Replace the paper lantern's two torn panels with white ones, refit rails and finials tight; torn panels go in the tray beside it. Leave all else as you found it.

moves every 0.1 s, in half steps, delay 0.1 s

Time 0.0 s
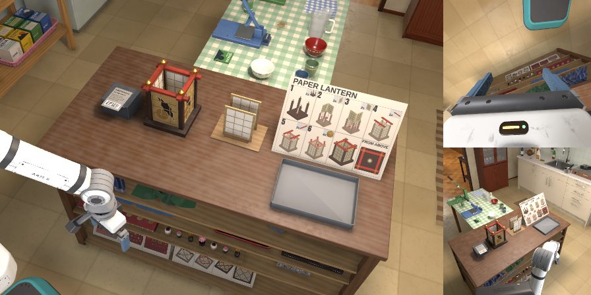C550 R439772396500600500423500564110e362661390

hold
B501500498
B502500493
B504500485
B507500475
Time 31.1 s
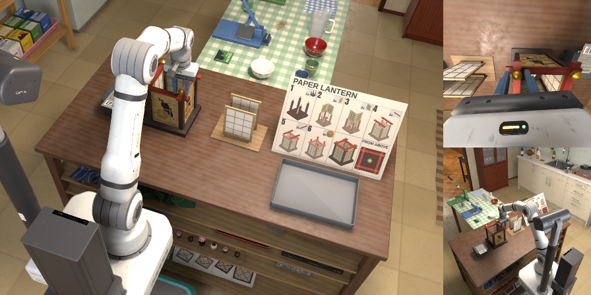C550 R479768540499600500406500535031e456668458

R498498499500628500500
R500500500500626500500
R500500500500626500500
R500500500500626500500
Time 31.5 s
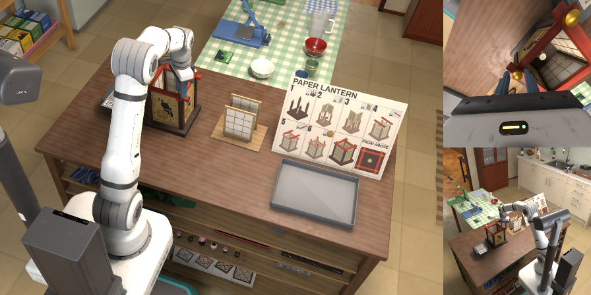C550 R479768539500600500468500595031e456668458

R500500500500624500500
R500500500500604500500
R500500500500576500469
R500500500502518501500
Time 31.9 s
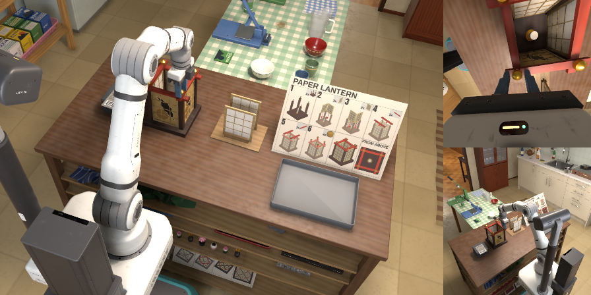C550 R479768539500600500548500588031e456668458

R500498500502462501500
R500498500500414500500
R500498500500388500500
R500498500501376498500
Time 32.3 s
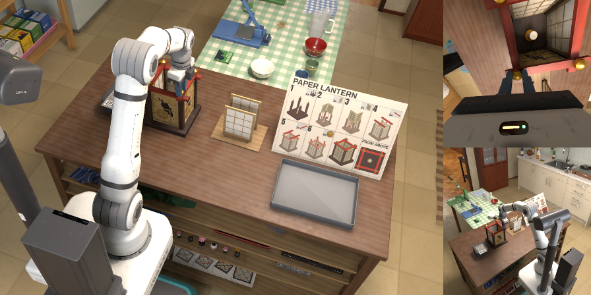C550 R479768540499600500535500594020e456668458

R500498500501372498500
R500498500500372500500
R500498500500374500500
R500498500500374500500
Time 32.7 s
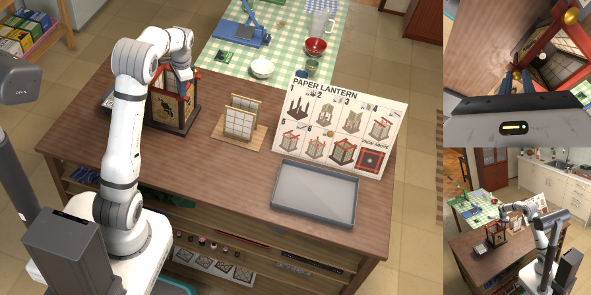C550 R479768540500600500450500587020e456668458

R500498500500372500500
R501498498500372500500
R501498498501374498500
R501498498501374498500
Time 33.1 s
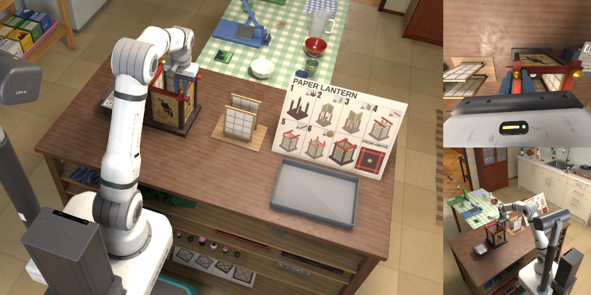C550 R479768540499600500401500516020e456668458

R501498498500374500500
R501498498500374500500
R501498498501372498500
R501498498501372498500
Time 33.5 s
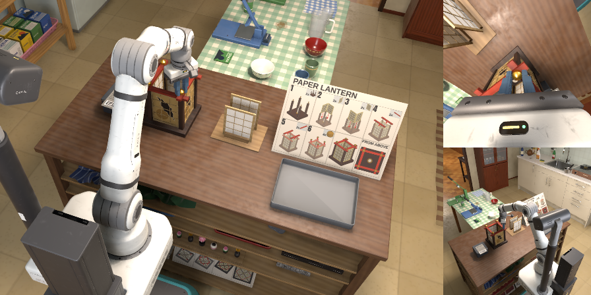C550 R479768540499600500425500434020e456668458

R501498498501374498500
R501498498501374498500
R501498498501372498500
R501496498500372500500
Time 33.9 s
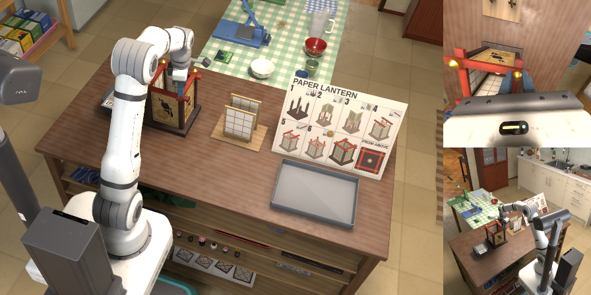C550 R479768540500600500504500400020e456668458

R500496500500378500500
R500496500500396500500
R500496500500420500500
R500498500500454500500
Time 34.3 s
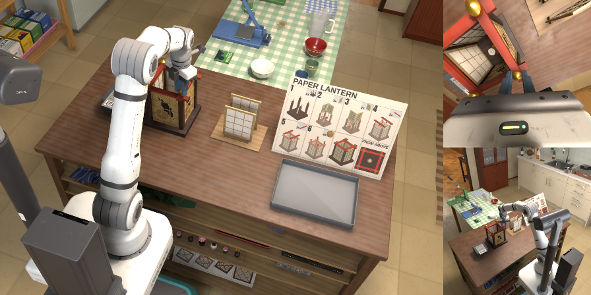C550 R479767539500600500576500436020e456668458

hold
hold
hold
R499480497
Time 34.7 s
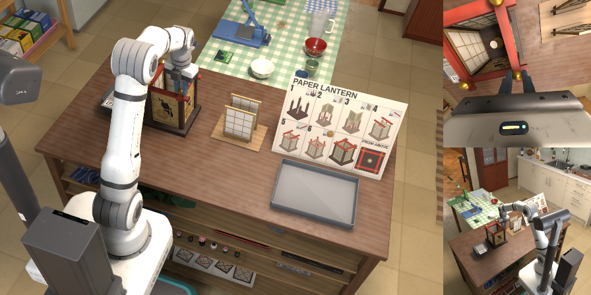C550 R479767540500600500588500452020e456668458

R499462494500506500500
R496456476500526500500
R491468457500548500500
R487492438500578500500
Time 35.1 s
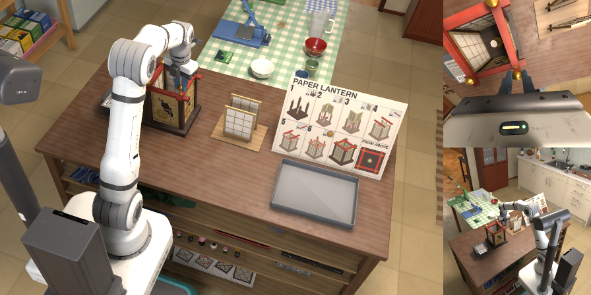C550 R479761537500600500582500442020e455666455

R485516429500600500500
R484538431500614500500
R486552435499618502500
R488562443499620502500
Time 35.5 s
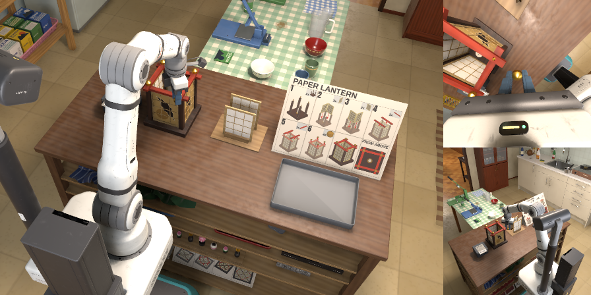C550 R476765523500600501525501403020e453661445

R491568450499622502500
R491572457498622499500
R492576464498620499500
R493578470500620500500
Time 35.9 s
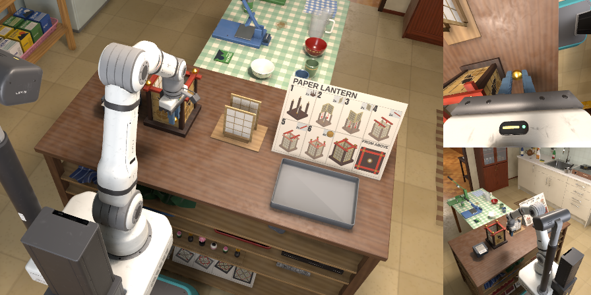C550 R474779513500600500444500417020e453661443

R494582475500622500500
R495582478499622502500
R496586483499618502500
R497592489500600500500
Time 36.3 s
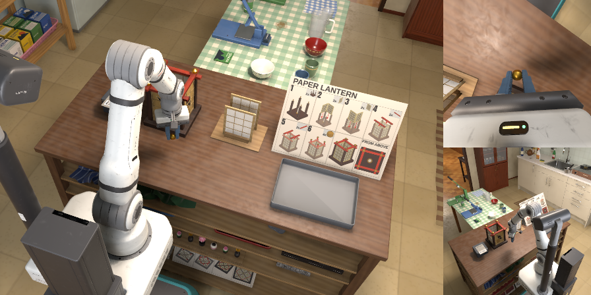C550 R473796508500600500401499487020e455664450

R498598492500576500500
R498588496500544500500
R499570497
R500546500
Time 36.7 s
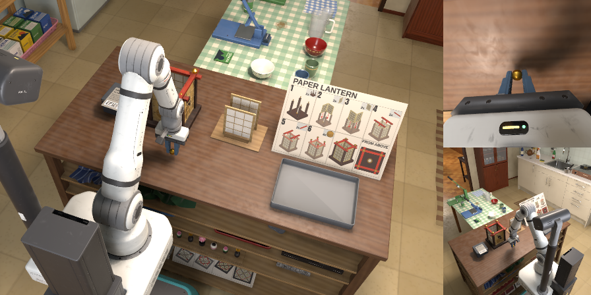C550 R473815507499600499405500533020e459672464

R500526500
R500510500
hold
hold
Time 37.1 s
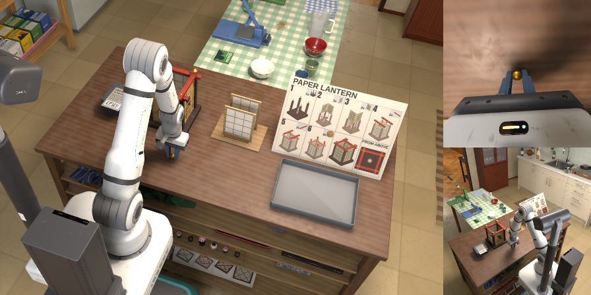C550 R473820507500600500405500532020e461676469

hold
R500500500500500500520
hold
hold
hold
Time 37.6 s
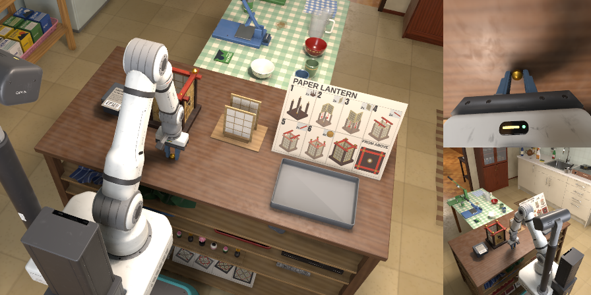C550 R473820507500600500405500532030e461676469

hold
hold
R500496500
R500482500
R500462500500502500500
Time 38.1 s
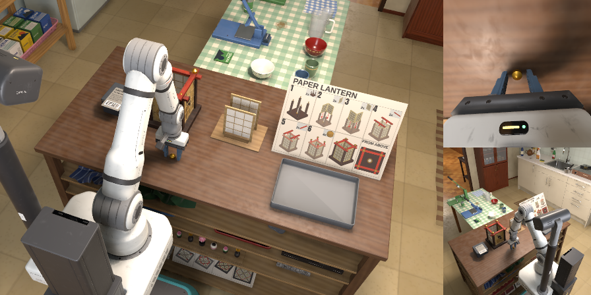C550 R473820507500600500405500532040e461676469

R499434502500514500500
R496412507500532500500
R489392517500564500500
R484384525500592500500
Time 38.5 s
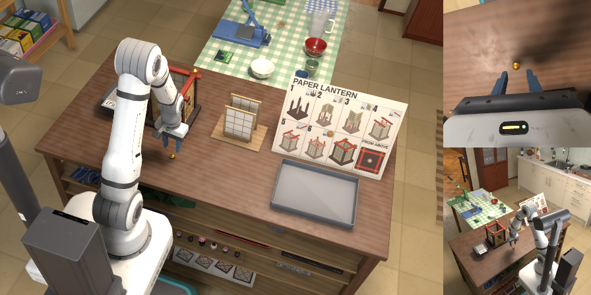C550 R472805508500600500411500546040e458669460

R481384535500606500500
R479386541500610500500
R475388548499612502500
R473390551499612502500
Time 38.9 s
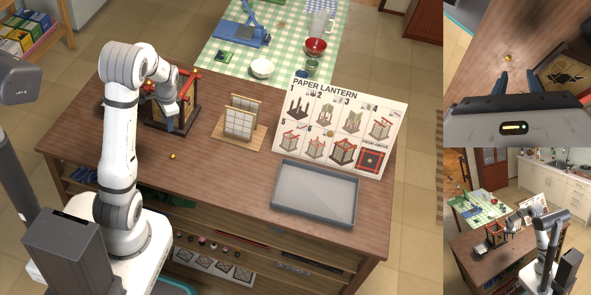C550 R468781515500600500466500594040e452662447

R470394556499612502500
R467396560500612500500
R463400567500612500500
R460406572500610500500
